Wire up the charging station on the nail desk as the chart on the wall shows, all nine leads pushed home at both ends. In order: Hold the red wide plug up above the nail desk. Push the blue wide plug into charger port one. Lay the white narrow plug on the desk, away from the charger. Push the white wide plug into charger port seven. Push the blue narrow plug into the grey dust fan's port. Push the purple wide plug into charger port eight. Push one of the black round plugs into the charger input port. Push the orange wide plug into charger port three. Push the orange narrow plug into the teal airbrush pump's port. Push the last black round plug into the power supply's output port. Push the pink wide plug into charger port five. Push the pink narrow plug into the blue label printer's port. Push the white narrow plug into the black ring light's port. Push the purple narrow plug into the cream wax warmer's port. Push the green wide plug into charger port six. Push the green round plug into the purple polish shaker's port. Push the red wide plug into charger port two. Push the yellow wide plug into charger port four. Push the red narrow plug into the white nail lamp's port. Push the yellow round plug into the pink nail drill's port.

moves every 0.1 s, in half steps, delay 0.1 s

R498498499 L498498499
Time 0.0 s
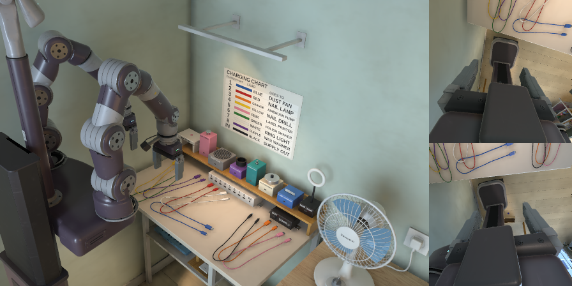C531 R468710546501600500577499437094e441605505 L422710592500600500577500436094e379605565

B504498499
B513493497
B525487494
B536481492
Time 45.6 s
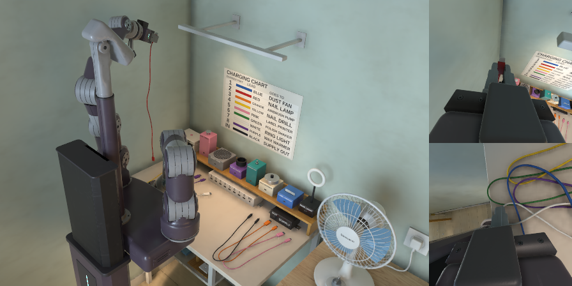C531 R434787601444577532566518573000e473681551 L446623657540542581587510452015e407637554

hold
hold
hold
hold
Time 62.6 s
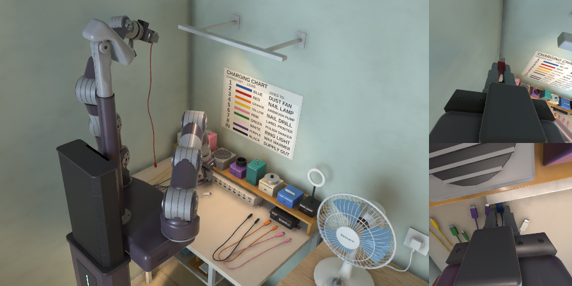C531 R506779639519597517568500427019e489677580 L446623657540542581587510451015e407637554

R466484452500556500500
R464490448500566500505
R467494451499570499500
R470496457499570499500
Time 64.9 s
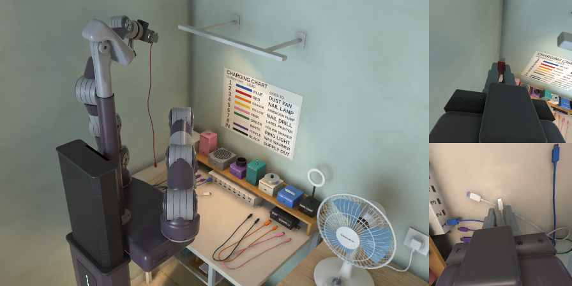C531 R487780615520596483433500426024e478674578 L446623657540542581587510452015e407637554

R500526497
R502518496
R503512497
R504508496
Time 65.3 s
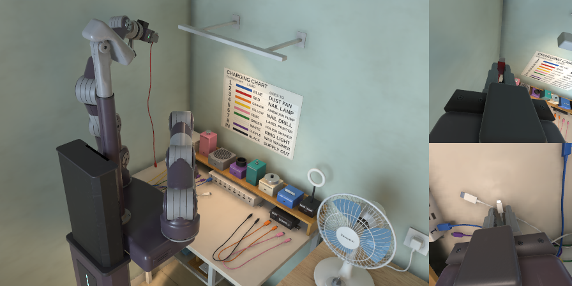C531 R487787615520596483433500426024e477678580 L446623657540542581587510451015e407637554

R502504496
R500502497
hold
R500500497500500500476
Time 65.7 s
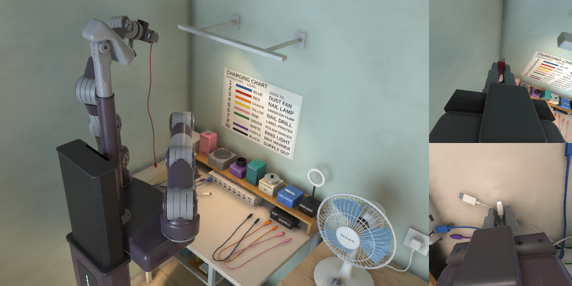C531 R487788615520597483433500426024e478679581 L446623657540542581587510452015e407637554

hold
hold
R501500499
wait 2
R497480497
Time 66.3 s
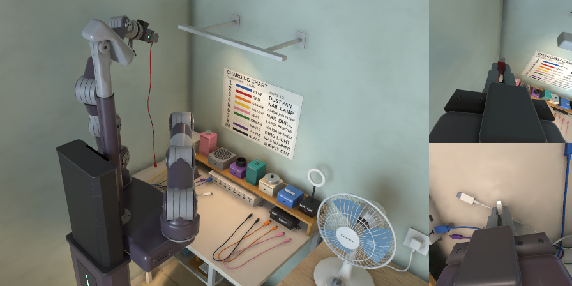C531 R487788615520596483433500426011e478679581 L446623657540542581587510452015e407637554

R496458490
R497452462500496500500
R500456431499492499500
R505458410499490499500
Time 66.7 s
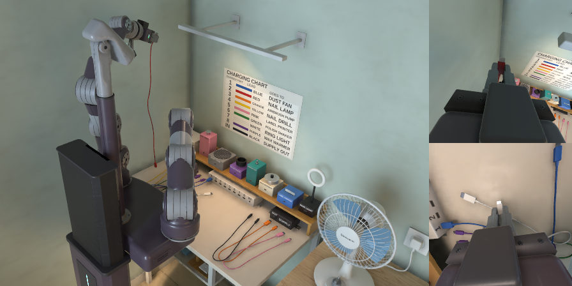C531 R487781611520597483434501425011e477672577 L446623657541542581587510451015e407637554

R508462401499490501500
R511468396499490501500
R511476393499492499500
R513484391499492499500
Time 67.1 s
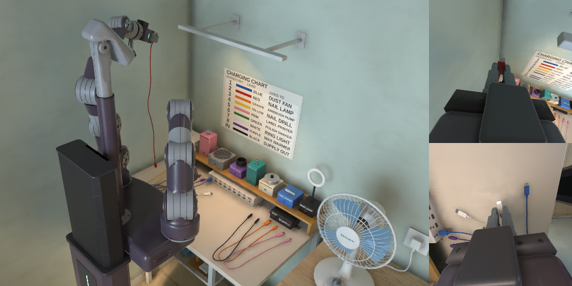C531 R488774591521597486440501420011e477658565 L446623657541542581587510451015e407637554

R515492391497492500500
R521500392497492500500
R525508396497492500500
R530526410497492500500e519514468 Le499500499
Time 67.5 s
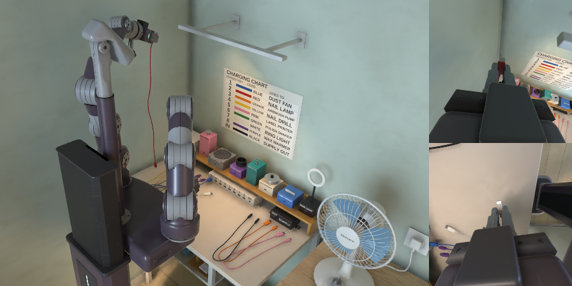C531 R491772568523597487445501416011e479651555 L446623657541542581587510451015e407637554

R536544427500494500500e525538468 L501498499e500500497
R534550448500494500500e523546472 Le499500499
R528544468e519542476 Le501500499
R519532482e512534480 Le501500499
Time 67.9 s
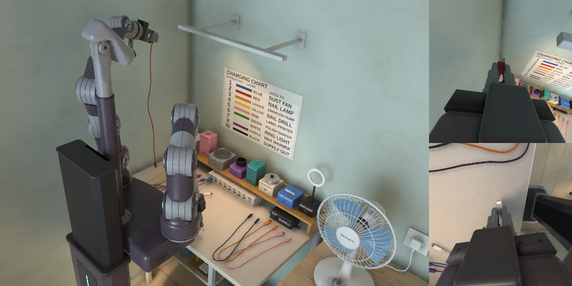C531 R498780552523597487450500413011e484657548 L446623656541542581587510451015e407636554

R510524490501498499500
R507522496
R504520499
R500512500
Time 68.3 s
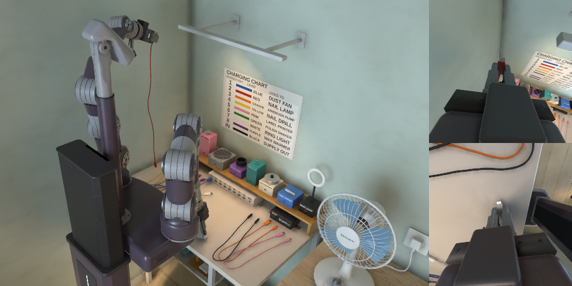C531 R501787550524596488451501413011e485663546 L446623656541542581587510451015e407636554

hold
hold
hold
hold
